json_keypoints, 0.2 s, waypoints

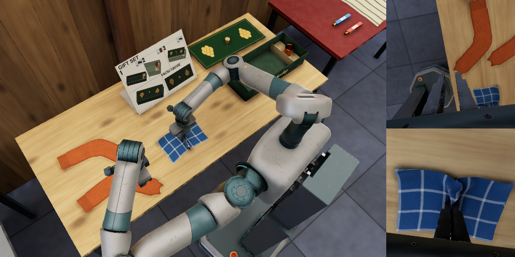R 499 58 17, 0 0 -100, -15 -99 0, 3. L 376 416 324, 0 0 -100, 98 -18 0, 22. Base. Camera -7 598 1435, 31 -38 -87, -73 -69 4
{"right": {"points": [499.3, 58.1, 137.2, 500.5, 69.5, 17.2, 497.0, 46.8, 17.3]}, "left": {"points": [375.5, 416.7, 443.9, 396.5, 412.6, 324.0, 355.1, 420.3, 323.9]}, "base": [0.0, 0.0, 0.000]}

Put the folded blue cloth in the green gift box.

{"right": {"points": [498.7, 58.3, 194.9, 500.7, 69.5, 74.9, 497.2, 46.6, 74.9]}, "left": {"points": [375.3, 416.6, 443.6, 396.3, 412.6, 323.7, 355.0, 420.2, 323.6]}, "base": [0.5, 0.4, 0.000]}
